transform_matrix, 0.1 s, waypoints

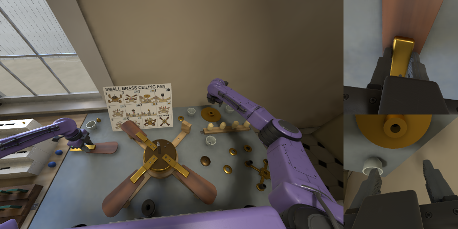R 702 -361 129, 34 -34 -88, 70 72 0, 69. L 484 463 33, 0 0 -100, -100 5 0, 30. Base. Camera 130 -6 675, 66 -6 -75, -9 -100 0
right matrix: -0.628 0.698 0.344 0.702 0.610 0.716 -0.339 -0.361 -0.483 -0.003 -0.876 0.129; gripper: 0.069
left matrix: -0.052 -0.999 -0.004 0.484 -0.999 0.052 0.000 0.463 0.000 0.004 -1.000 0.033; gripper: 0.030
base: 0.000 0.000 0.000

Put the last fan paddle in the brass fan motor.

right matrix: -0.622 0.705 0.340 0.701 0.617 0.709 -0.341 -0.361 -0.482 -0.002 -0.876 0.129
left matrix: -0.060 -0.998 -0.002 0.481 -0.998 0.060 -0.004 0.434 0.004 0.002 -1.000 0.114; gripper: 0.020
